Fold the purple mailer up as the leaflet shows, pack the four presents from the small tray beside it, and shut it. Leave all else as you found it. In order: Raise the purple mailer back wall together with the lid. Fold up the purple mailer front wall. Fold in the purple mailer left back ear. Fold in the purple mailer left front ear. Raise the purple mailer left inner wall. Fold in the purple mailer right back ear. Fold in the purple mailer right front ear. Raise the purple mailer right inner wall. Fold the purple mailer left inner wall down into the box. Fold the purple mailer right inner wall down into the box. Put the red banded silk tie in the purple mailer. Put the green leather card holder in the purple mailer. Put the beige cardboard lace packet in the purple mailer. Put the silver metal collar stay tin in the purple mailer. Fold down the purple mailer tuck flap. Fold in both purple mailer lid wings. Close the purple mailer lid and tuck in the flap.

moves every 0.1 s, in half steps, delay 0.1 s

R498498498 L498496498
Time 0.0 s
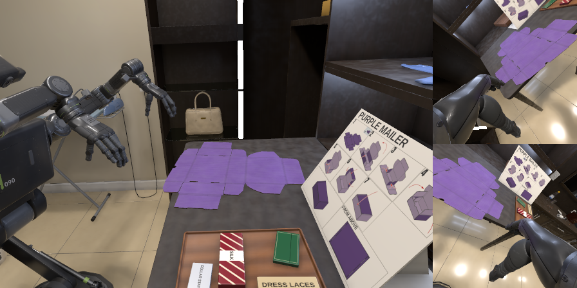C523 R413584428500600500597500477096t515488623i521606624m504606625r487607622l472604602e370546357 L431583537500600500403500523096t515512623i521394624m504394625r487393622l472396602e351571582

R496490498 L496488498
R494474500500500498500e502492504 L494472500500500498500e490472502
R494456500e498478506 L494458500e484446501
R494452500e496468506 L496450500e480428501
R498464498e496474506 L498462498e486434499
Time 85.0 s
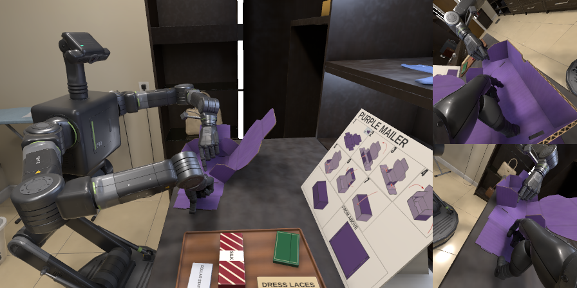C523 R477623424502599512514488598031t516514607i516577608m506543574r490540566l478539560e405581369 L484619488509600499514500599067t516509623i515397625m506456575r490460566l479461560e456572583

R500484513520498498500t500505498 Lt500502500
R501482510518500498500i500499500
R501480510518500498500t500506497
R502480512516498499500t499506497
R500478513515498499500
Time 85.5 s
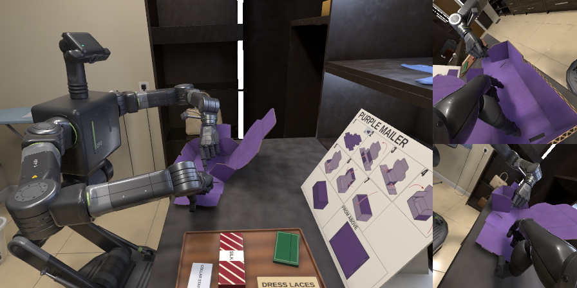C523 R477619425504596528513472595029t517516607i516576608m506543574r490540566l478539560e402583368 L485619488509600499513500599069t515512623i515400625m506456575r490460566l479461560e456572584

R501478516512500498500
R502478520512500498500
R504474524512500498500
R505476528511498501500t499502499e505496503
R504478530511498501500
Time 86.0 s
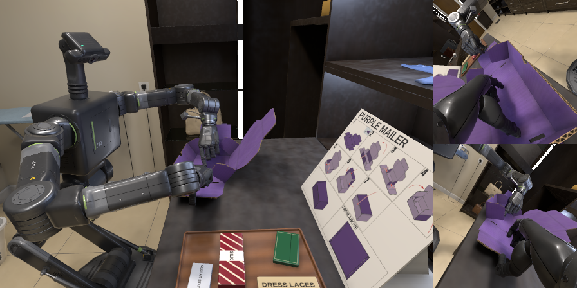C523 R477613426506593537513462592026t516519606i516576608m506543574r490540566l478539560e402584367 L484619488510600499513500599069t515513623i515401625m506456575r490460566l479461560e456572584

R504480532508498499500
R505484534508500499500t499500500
R505486534
R506486532t500498501
R506482530
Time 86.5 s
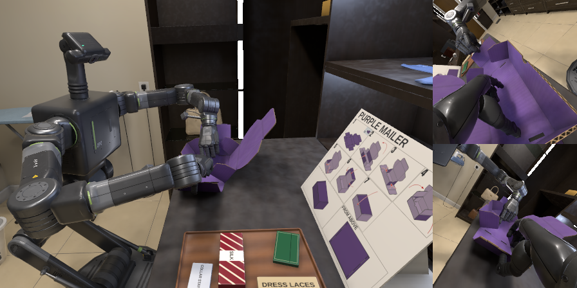C523 R478608433506590543512457589026t515519606i516576608m506543574r490540566l478539560e403583368 L485619488509600499513500599070t515513623i515399625m506456575r490460566l479461560e456572584

R506486530
R502492520t500499500
R501498508
R497504484
R495508466
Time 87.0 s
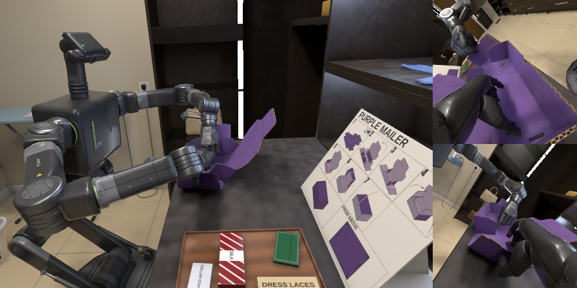C523 R479605438506590543512456589028t516517607i516576608m506543574r490540566l478539560e405583369 L485619488509600499513500599070t515513623i515399625m506456575r490460566l479461560e456572583

R494514456498500501500t501500500
R494518456496500501500e487494492
R495524459490500501500
R497526465484500503500
R496532470476500504500
